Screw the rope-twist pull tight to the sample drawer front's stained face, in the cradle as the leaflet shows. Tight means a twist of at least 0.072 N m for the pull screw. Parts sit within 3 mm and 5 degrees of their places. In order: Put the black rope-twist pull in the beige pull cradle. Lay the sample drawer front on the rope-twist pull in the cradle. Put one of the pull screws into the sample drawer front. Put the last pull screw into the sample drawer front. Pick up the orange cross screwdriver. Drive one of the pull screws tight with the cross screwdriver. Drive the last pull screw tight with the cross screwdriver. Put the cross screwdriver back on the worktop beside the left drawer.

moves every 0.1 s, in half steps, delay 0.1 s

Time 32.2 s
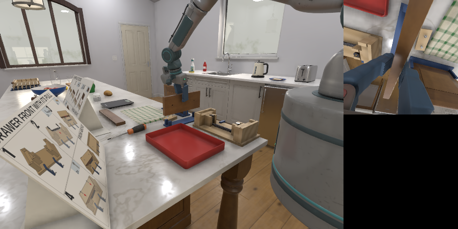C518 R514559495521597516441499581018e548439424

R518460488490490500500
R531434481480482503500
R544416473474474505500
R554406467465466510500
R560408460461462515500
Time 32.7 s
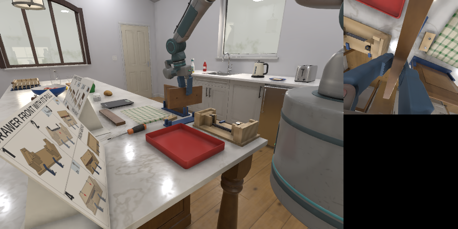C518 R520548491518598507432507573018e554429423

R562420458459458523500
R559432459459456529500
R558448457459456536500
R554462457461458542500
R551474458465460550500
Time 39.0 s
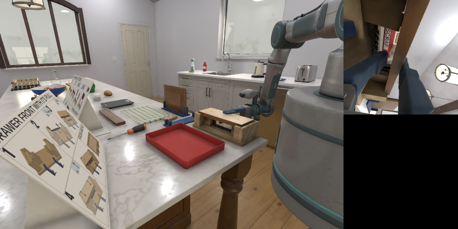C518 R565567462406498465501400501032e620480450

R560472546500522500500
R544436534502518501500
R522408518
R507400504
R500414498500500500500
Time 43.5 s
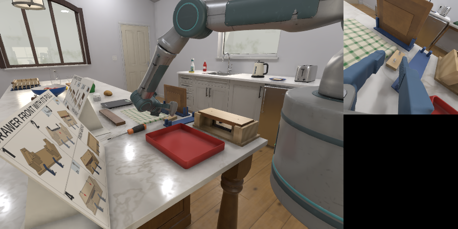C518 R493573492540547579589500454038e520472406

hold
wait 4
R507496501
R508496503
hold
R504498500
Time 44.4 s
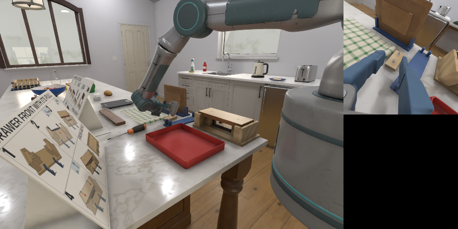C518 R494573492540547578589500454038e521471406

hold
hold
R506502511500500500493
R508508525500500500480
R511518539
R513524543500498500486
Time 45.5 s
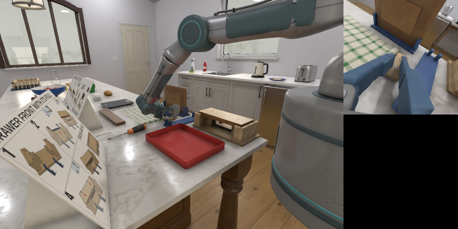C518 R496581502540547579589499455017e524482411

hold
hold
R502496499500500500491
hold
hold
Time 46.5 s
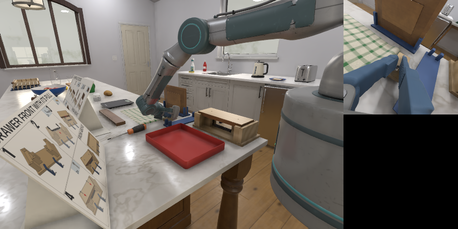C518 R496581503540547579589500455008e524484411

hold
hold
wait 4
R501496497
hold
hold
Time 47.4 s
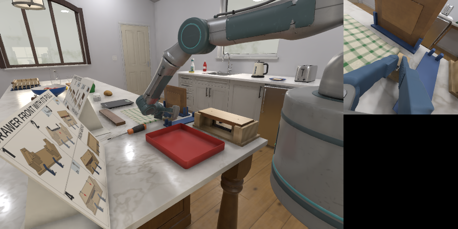C518 R496581503540547579589500455007e524484411

hold
R504486498
R504472498
R504454498
R504446498
R503448501
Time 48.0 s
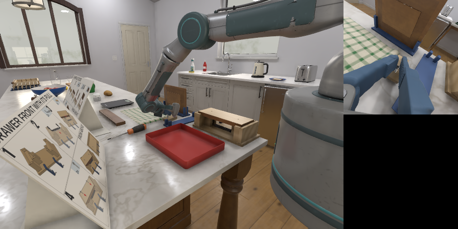C518 R496577502540547579589500455007e524479411

R504462500
R504478500
hold
hold
hold
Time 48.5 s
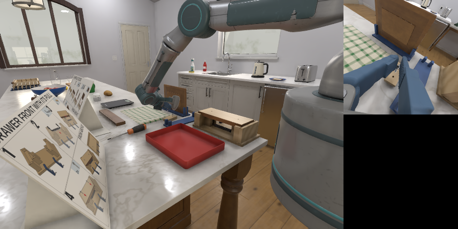C518 R496569503540547579589500455007e524471411

R516486492500502500500
R530472485497504499500
R550454475496510500500
R567444464496514500500
R579438457496516500500
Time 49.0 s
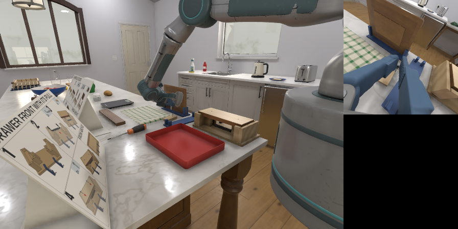C518 R503563499544548576587499451007e525463411

R588438452493518499500
R590442448494520501500
R592448447496522500500
R593454442497522499500
R595460441497524500500
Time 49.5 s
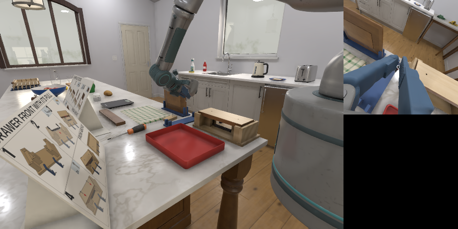C518 R525549486554552566579497438007e532439409

R597468436498526501500
R595474433498526501500
R595480432497528500500
R596486429499528499500
R594494426499530499500
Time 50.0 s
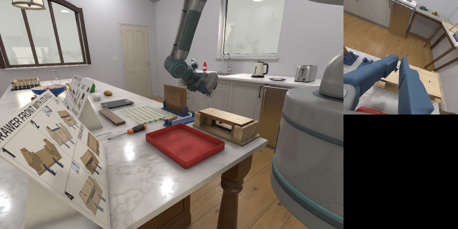C518 R549542470566553553564497423007e539425406

R592502424500530497500
R589516425501532496500
R585532428500530493500
R575546434499528490500
R562552443499526490500
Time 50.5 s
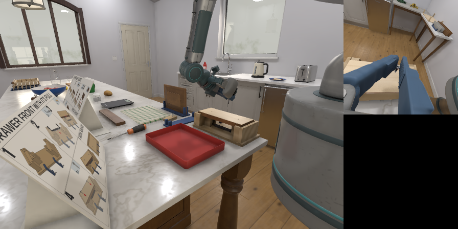C518 R571546452579551535543496410007e542423408

R543546457498520492500
R528532471498512495500
R516516485
hold
hold
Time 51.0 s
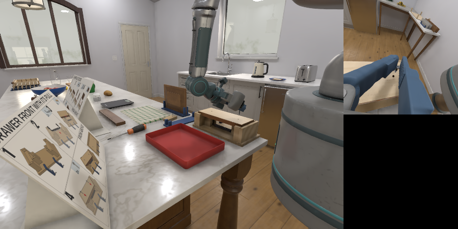C518 R580555444585546525531493405007e539433413

R501498498
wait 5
R501500498
hold
hold
hold
R499506497
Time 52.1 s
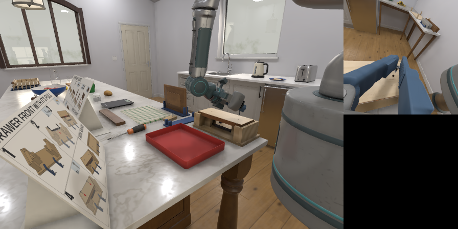C518 R579556444585546525531493405007e539433413

R496516498
R495522497
R496518498
R502510496
hold
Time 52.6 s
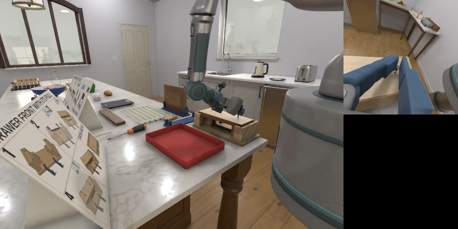C518 R578560443585546524531493405007e538437414

R503498499
hold
hold
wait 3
R503502499
R503506499
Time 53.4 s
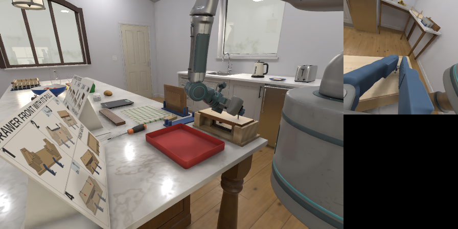C518 R578560443585546525531493405007e538438414

R503508499
R501510498
R501510498
R501510498
R503508499
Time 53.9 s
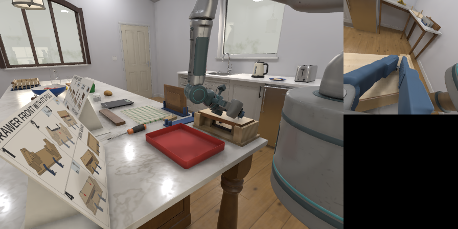C518 R578563443585546525531493405007e537440415

R503504499
hold
hold
R501498498500500500509
hold
hold
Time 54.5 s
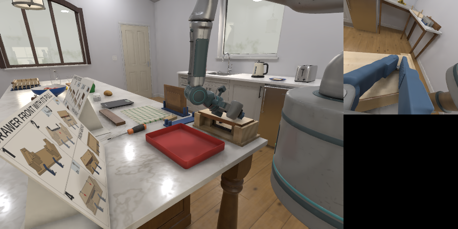C518 R578564444585546525531493405008e536441415

R503498499
R501494498
R500482496
R494464493
R486444491
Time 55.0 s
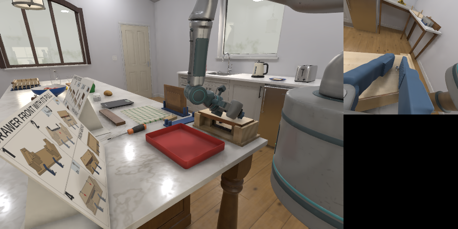C518 R578563443585546525531493405017e537440415

R482434491
R486444493
R494462495
R499480497
hold
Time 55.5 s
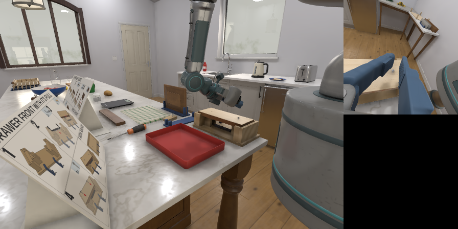C518 R575550442585547525531493405017e539429409

hold
R490494511499496502500
R475488526500490504504
R456486545499480506500
R438490561499474506508
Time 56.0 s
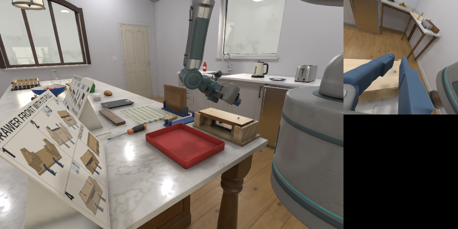C518 R572548444584548527534493406017e539427408

R426498571499470506500
R422506574500470504500
R419514573498470503503
R418520571499470502506
R418524569500470503500
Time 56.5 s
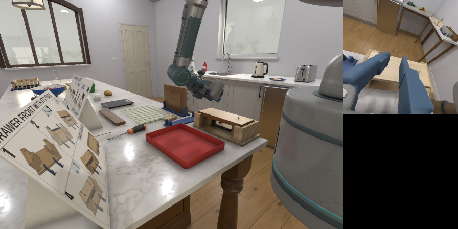C518 R553549462573552545556493418028e536429407

R417528567503472503500
R415530565503472503500
R417532563504474502505
R416534561504474502500
R417538559506476501500
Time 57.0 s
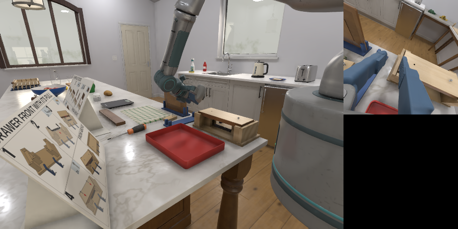C518 R531556479560552561574495433036e531441409

R417542556506476501500
R418546554506478501504
R423546550507480503500
R432544542506482503500
R449534531506484503500
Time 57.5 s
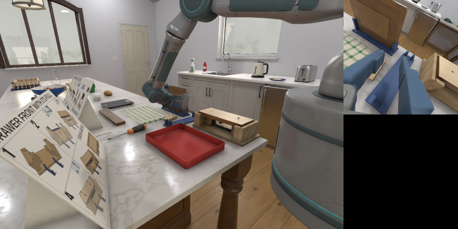C518 R509567494547549573585497447040e525461411

R467524520505488502500
R485512510
hold
hold
hold
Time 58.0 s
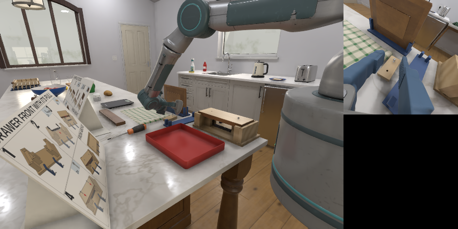C518 R500573499541547578589499454040e524471411

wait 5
R504496500
hold
hold
hold
R505502511501500502492
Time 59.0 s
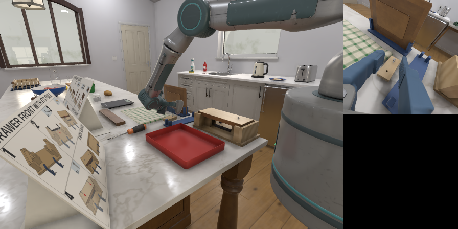C518 R501573499541547578589499454040e524471411

R511508526501500502479
R517518541
R515522546498498501485
R512522536
R510518524501500502500
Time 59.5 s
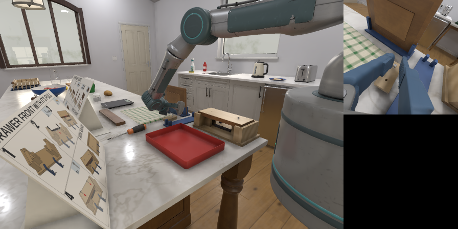C518 R503577507540547578589500454017e527476414

R505516511
R503512505
R501506502
R503500501
hold
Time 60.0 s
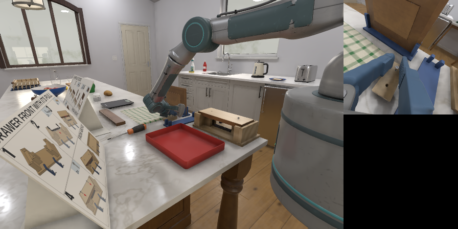C518 R503581510540547578589500454017e528482416

R502496499500498500491
hold
R502496499500500500500
hold
R504498498500500500497
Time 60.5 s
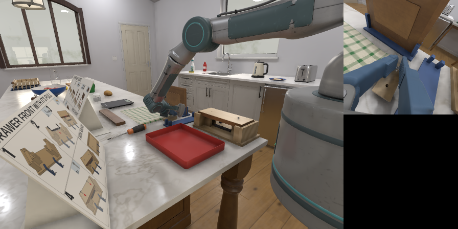C518 R503581510540547579589500454008e528482416

hold
hold
R502486499
R502472499
R502454499
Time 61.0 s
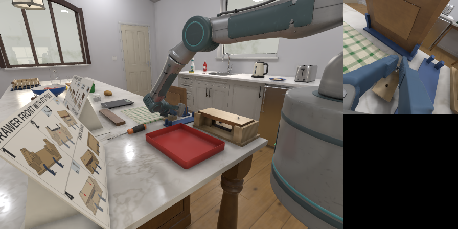C518 R503580510540547579589500455008e528482416

R504444498
R504448498
R504460498
R504478498
R503490501
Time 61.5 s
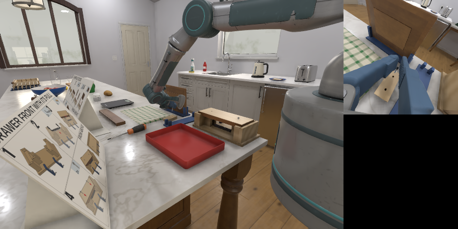C518 R503569510540547579589500455008e528471416

hold
hold
R515484490500506500500
R533472481498514501500
R553454467499524503500
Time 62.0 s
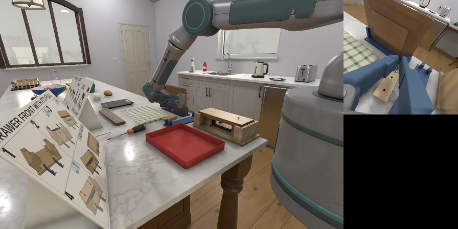C518 R505567509542547577588500452008e528469416

R573446458499534503500
R585444447499544503500
R594448442497550502500
R597458434497556503500
R601466430497560500500
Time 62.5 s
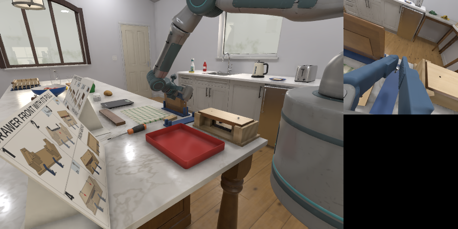C518 R525555497564550559567502426008e531454416

R601476426497564498500
R599486422495568497500
R592502424493568497500
R582514429491564495500
R561522445493550496500
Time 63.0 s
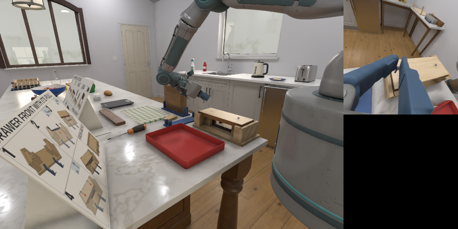C518 R549552479585550514517498402008e538450421

R539520462494534497500
R520510480496518498500
R509502491
hold
hold
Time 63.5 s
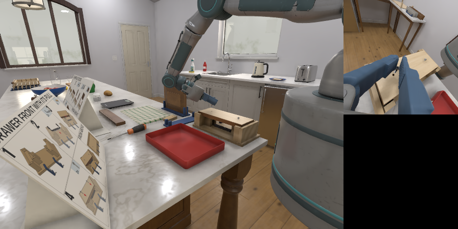C518 R556556472587549494496494400008e542455426

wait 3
R502506498
R502516498
R502520498
R502516498
R502508498
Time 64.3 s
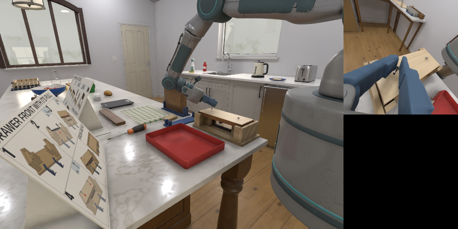C518 R556559472587548494496494400008e541458426

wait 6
R500498498
hold
hold
hold
hold
hold
R502500498
R502504498
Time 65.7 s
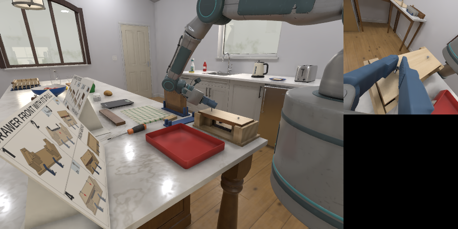C518 R556560472587549494496494400008e541459426

R502508498
R502510498
R502510496
R502510496
R502506498
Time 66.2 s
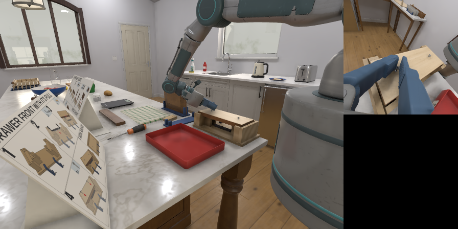C518 R556563472587549494496494400008e541461427

hold
hold
hold
R500498498500500500508
hold
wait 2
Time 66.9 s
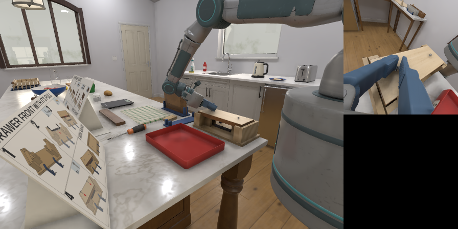C518 R556564472587548494496494400008e541462427

hold
hold
R500490496
R496476494
R490456495
R484438497
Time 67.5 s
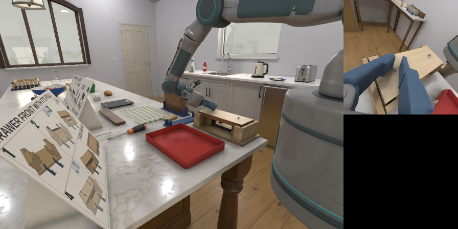C518 R555562472587548494496494400016e541461426

R482436499
R486446497
R494466498
R498484498
hold
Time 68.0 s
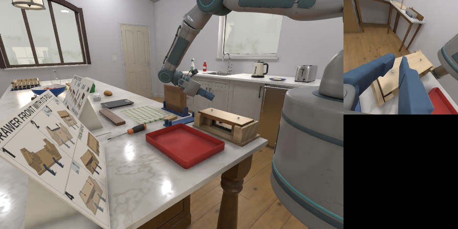C518 R551549472587549494496494400016e541452424

hold
hold
R492502497508506505500
R480506497517514511505
R462510495528526518500
